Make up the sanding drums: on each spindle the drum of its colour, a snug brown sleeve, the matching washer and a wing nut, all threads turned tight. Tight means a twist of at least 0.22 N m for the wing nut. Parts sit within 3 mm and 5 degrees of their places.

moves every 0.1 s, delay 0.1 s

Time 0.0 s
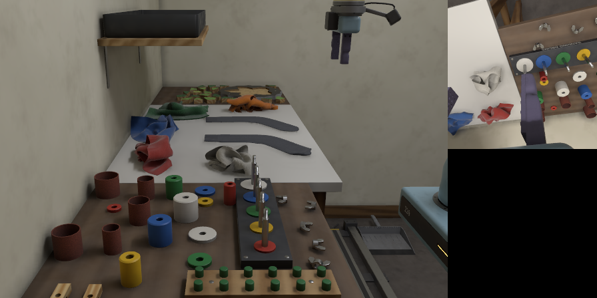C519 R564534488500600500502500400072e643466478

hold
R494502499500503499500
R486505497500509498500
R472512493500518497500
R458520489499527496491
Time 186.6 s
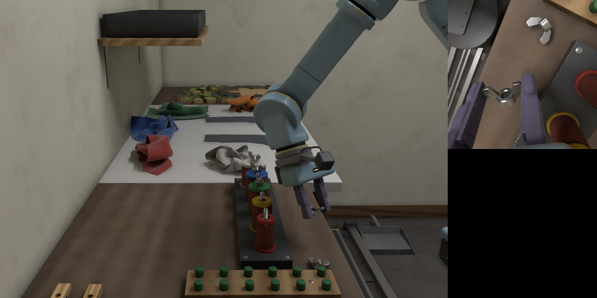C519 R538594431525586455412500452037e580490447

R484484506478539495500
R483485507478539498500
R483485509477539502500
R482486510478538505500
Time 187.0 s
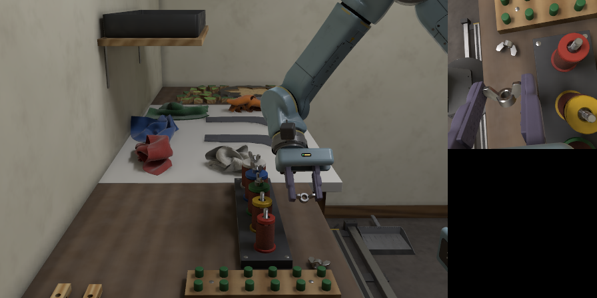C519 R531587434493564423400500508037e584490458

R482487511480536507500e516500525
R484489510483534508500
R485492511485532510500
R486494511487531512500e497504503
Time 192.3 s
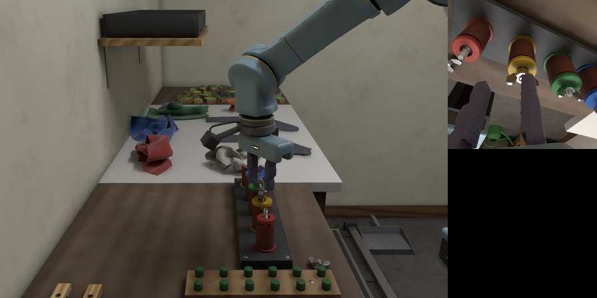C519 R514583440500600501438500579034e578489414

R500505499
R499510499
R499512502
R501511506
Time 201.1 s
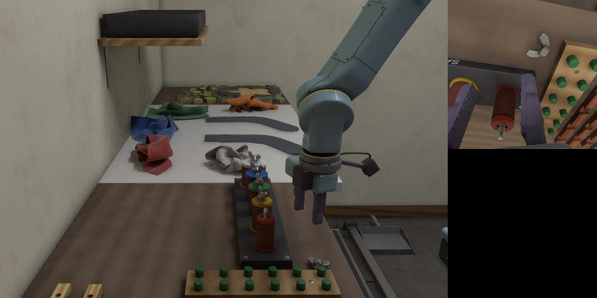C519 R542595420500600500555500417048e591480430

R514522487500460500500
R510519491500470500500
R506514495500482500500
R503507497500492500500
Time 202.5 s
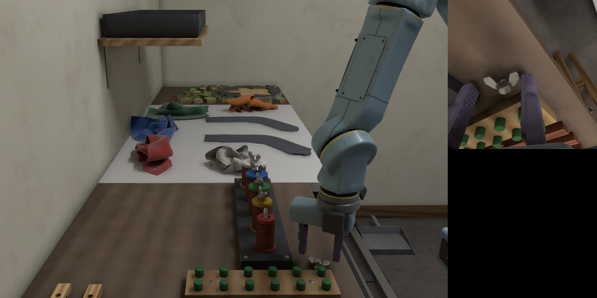C519 R547610414500600500591500459048e582485429

R498510501
R498506501
R498502501
hold
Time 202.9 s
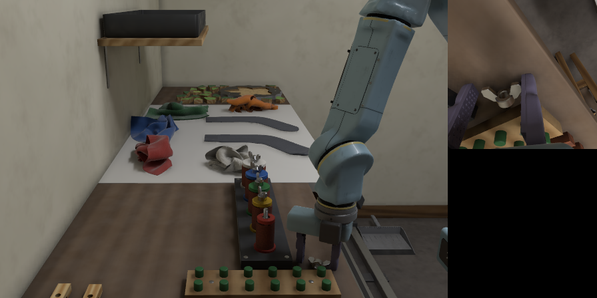C519 R546613415500600500591500459048e579487429

hold
R500500500500500500482
hold
hold
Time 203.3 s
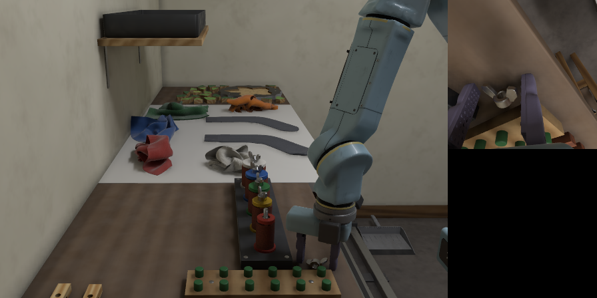C519 R546613415500600500591500459037e579488429

hold
hold
hold
R499492501504498498490
R497483503509497496500
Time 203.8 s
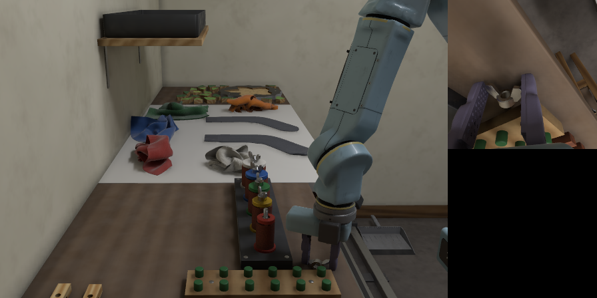C519 R546612415500600501591500459036e579488429

R492472506516494494500e510492482
R489465510523491491500
R486461511530489490500
R483460511534487490500
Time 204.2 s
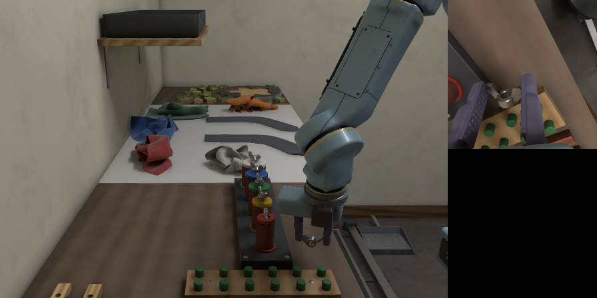C519 R542597419510593534596500471036e584484417

R481461512537486491500
R479462513540486493500
R478465513543486495500
R476471511543485497500
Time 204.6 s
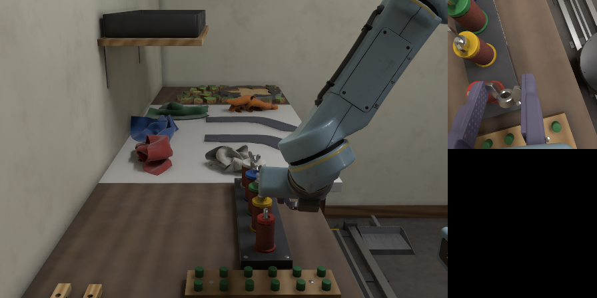C519 R533581424506558581600501492036e581490400

R476482509542485499500
R479499507537487501500
R484511505529490501500
R490516503518493501500
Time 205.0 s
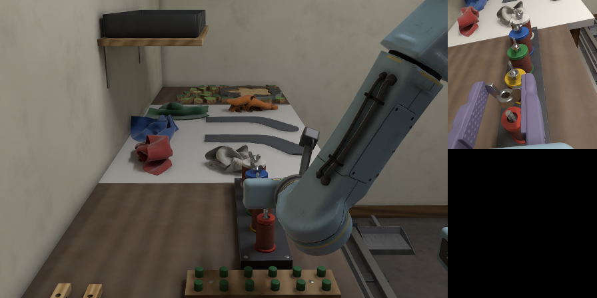C519 R525578427491513599600501509036e576501385

R495514501509496501500
hold
R500502500
hold
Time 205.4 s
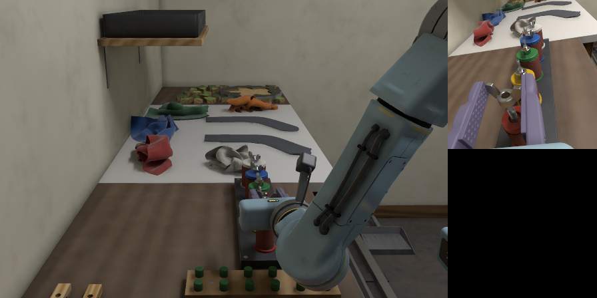C519 R523582428486500599599500514036e571511377

hold
R500501500
R500502499
R499503499
R500504499
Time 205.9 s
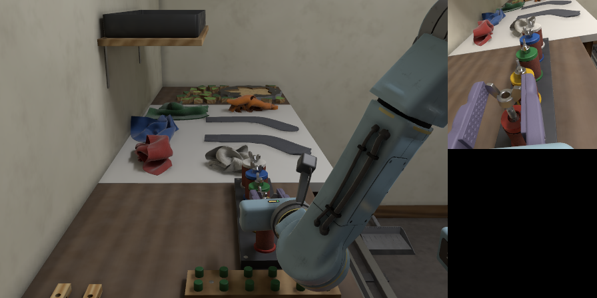C519 R523583428486500599599500514036e571512377

R500505499
R500504500
R500504500
R500504500
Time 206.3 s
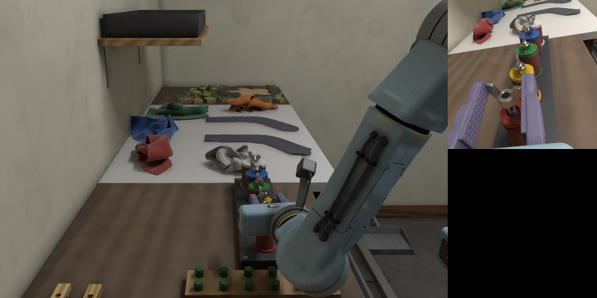C519 R523585427486500599599500514036e570513377

R500504500
R500504500
R500505500
R500505500
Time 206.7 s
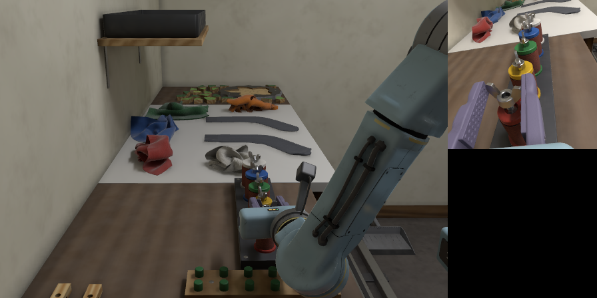C519 R523587427486500599599500514036e569515376

R500503500
R500501500500500500503
hold
R500500500
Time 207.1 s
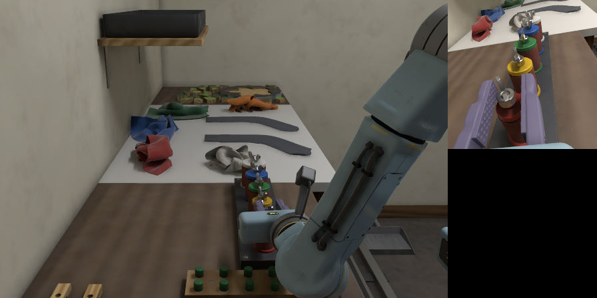C519 R523588427486500599599500514027e569516376

R500500500500500500518
hold
R501500500
R502498500
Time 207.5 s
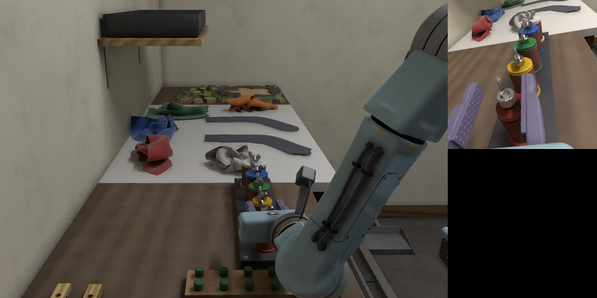C519 R523588427486500599599501514048e569516376

R502496500
R500492500495499499500
R498487499488497498500
R496486499478494496500
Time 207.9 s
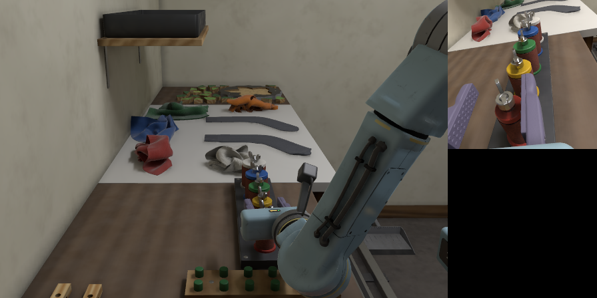C519 R523585427484506599599500516048e572509380

R492490498467492493486
R490495497461491491500
R490499496458491489500
R490502494460492488500
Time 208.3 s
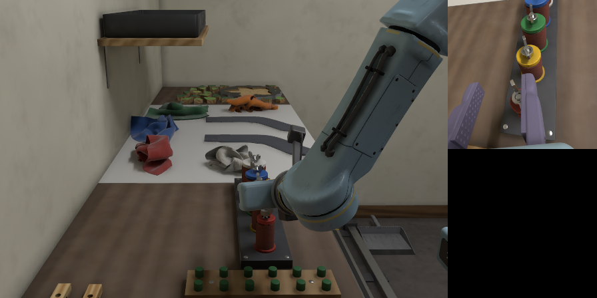C519 R520582426478547585597499526036e579492397

R491502495464494489500
R492503495467495489500
R491504495467496488500
R491504495466497487500
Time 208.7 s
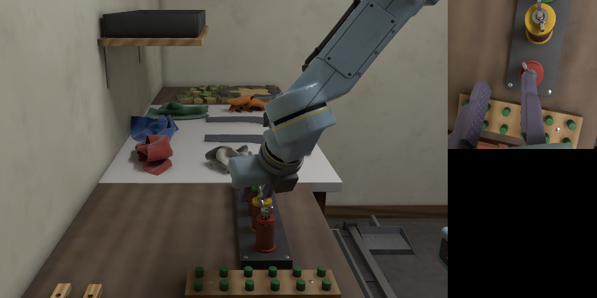C519 R517582424483587546593499536034e584484418

R493504496471498489500
R495503497478499491500
R497502497485500494500
R498502499493500497500
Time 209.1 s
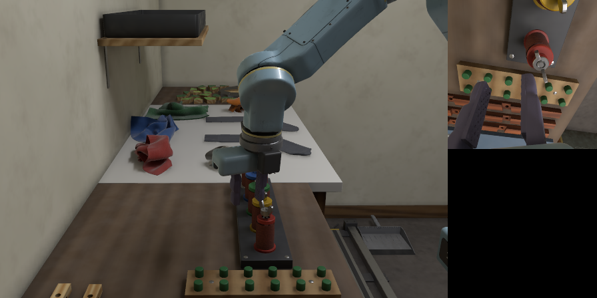C519 R513584422498600503592500539034e580487438

R500501500
hold
hold
hold
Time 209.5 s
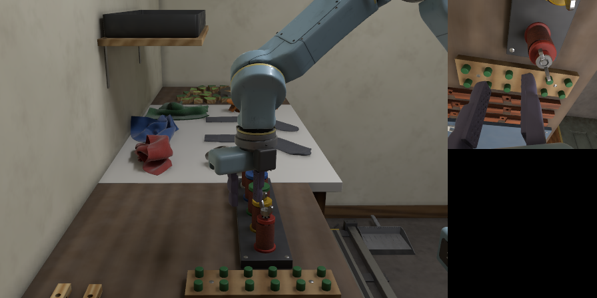C519 R513584422500600500592500539034e580488439

R504500502
R509500505e506497506
R514500508
R517501509
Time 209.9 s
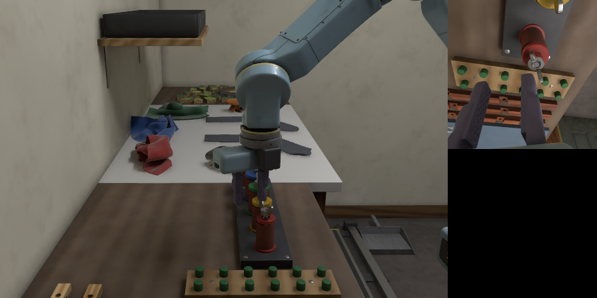C519 R517584424500600500592500539034e582486441

R515500508
R510500505
R505501503
hold
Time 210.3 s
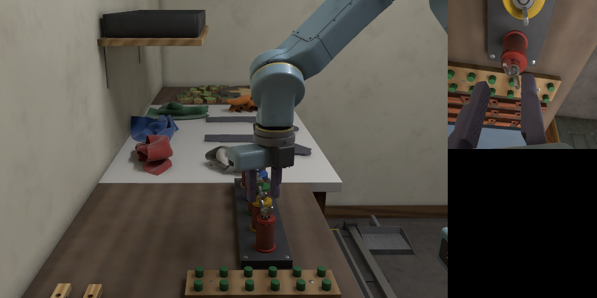C519 R521584426500600500592500539034e586484442

hold
hold
R500502500
R500506499
R501509497
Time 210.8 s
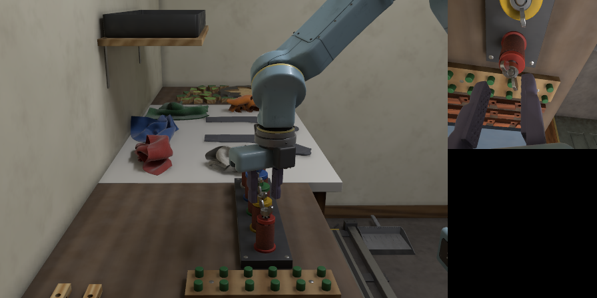C519 R521585426500600500592500539034e585485442

R501510494
R499506488500501500500
R494502482500502500500
R487500484500503500500
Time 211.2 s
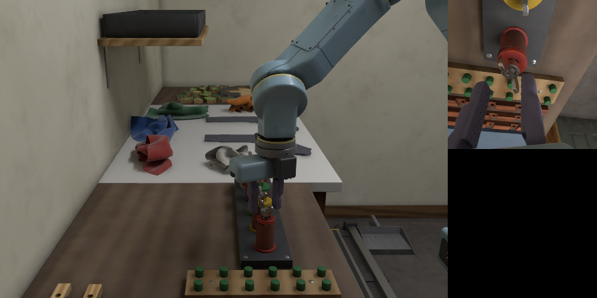C519 R521588422500600500592500538034e584486441

R481500493500503500500
R478500505500503500500
R481501515500503500500
R492500523500503501500
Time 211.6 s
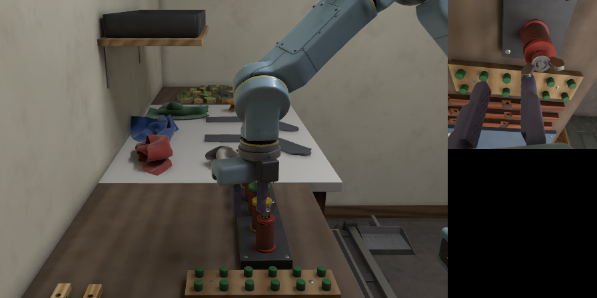C519 R513588422501600500594499534034e578490440

R502500525500503501500
R513500519500503500500
R520501509500503500500
R523500497500503500500
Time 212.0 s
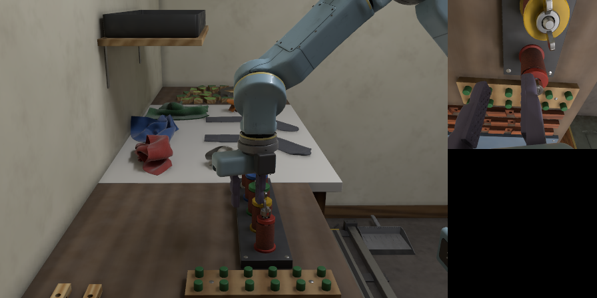C519 R517588429500600500596500529034e581488443

R520500486500502500500
R509500477500502500500
R499500475500503499500
R488500480500503499500
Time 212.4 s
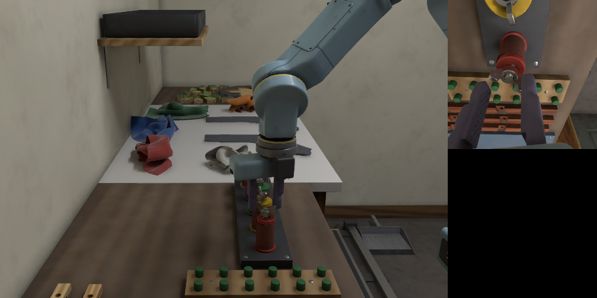C519 R521588422500600500597500525034e583486439

R480500489500503500500
R478500502
R479501513500502501500
R488501522500503500500
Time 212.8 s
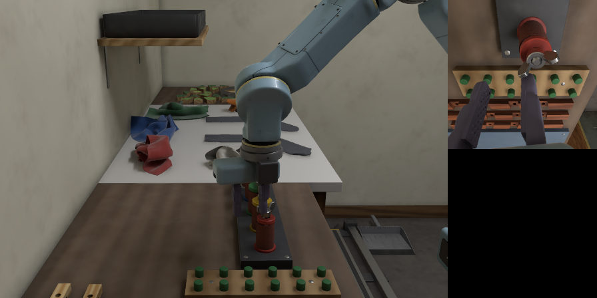C519 R514588420500600500597500522034e579489438

R499500525500503500500
R511500521500503500500
R520500512500503500500
R522500500500503500500
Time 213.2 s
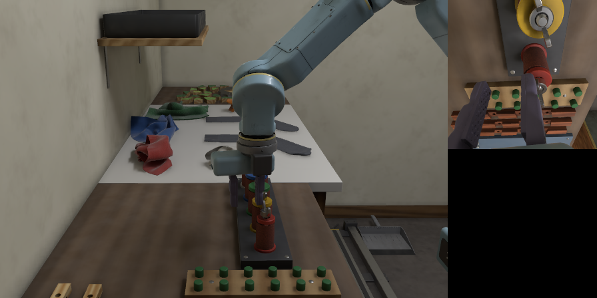C519 R516588430500600500599500517034e581488442

R520500489500503500500
R512500479500502500500
R502500475500502500500
R490500478500503500500
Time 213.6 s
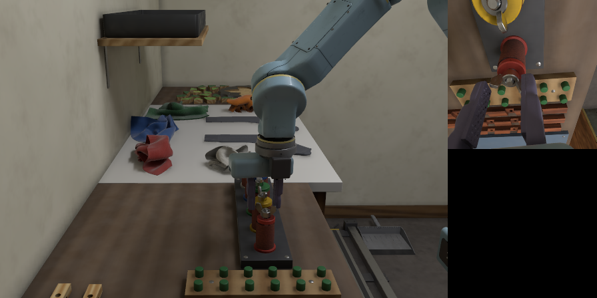C519 R521588423500600500599500513034e583485438

R481501486500503500500
R478501499500503500500
R479500510500503500500
R487500520500503500500
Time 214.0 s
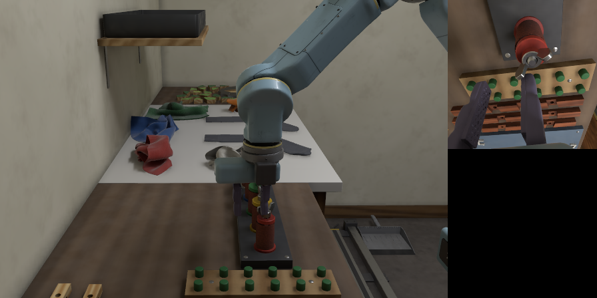C519 R513589421500600500600500508034e578489437

R497500525
R508500523500502501500
R517501515500503501500
R522500502500503500500
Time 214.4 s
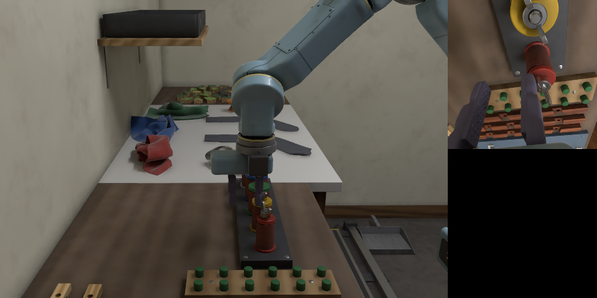C519 R516589430499600500600501504034e581488441

R520500492500503499500
R513500486500503500500
R505500486500503500500
R501500491
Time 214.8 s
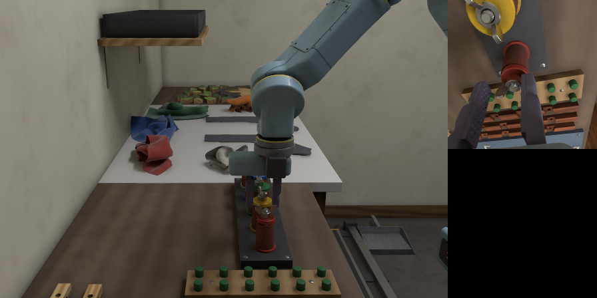C519 R521589426500600500600500499034e584485438

hold
hold
hold
R498500499
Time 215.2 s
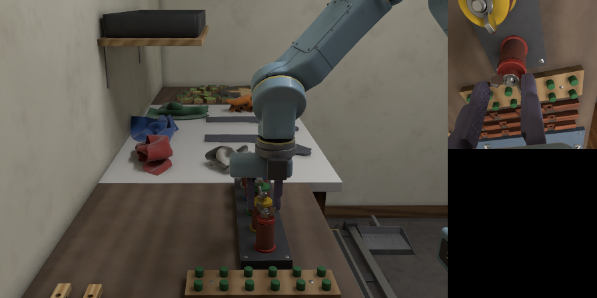C519 R522589425500600500600500499034e584485438

R498500499500501500487
R498500499500506500500
R498500499500512500500
R499500498500519500500
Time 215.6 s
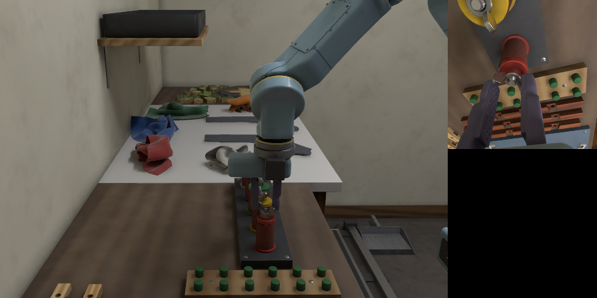C519 R521589424500600500600500490022e583485437

R500500498500525500500
R499500498500528500500
R499500498500528500500
R499500498500528500500
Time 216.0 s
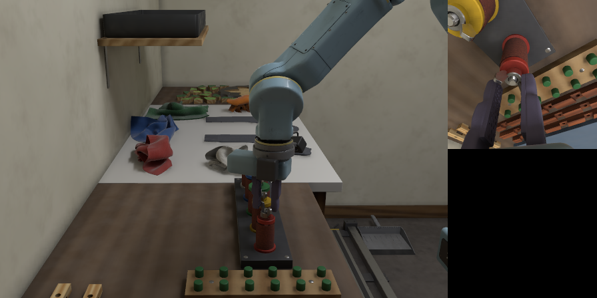C519 R521589423500600500588500452021e583485433

R499500498500528500500
R498500498500528500500
R498500498500528500500
R498500499500527500500
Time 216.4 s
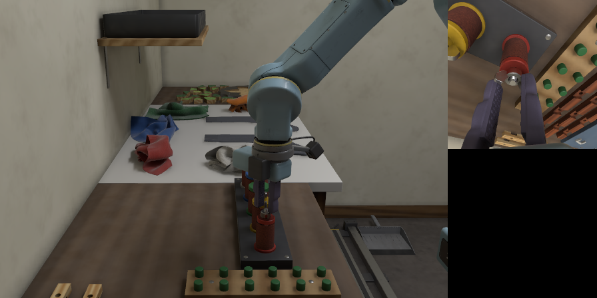C519 R520589423500600500560500420021e583485429

R498500499500527500500
R497500499500528500500
R497500499500528500500
R497500500500528500500
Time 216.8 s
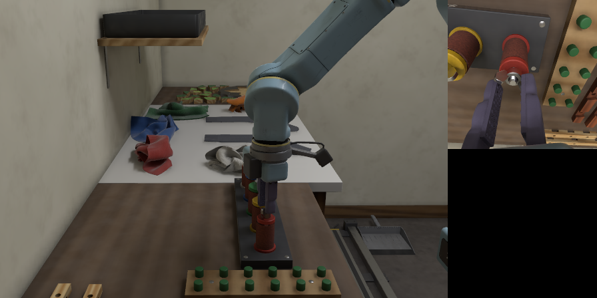C519 R519589422500600499527499404021e582485426

R497500500501527500500
R497500500501527500500
R497500501500528500500
R497500501500528500500
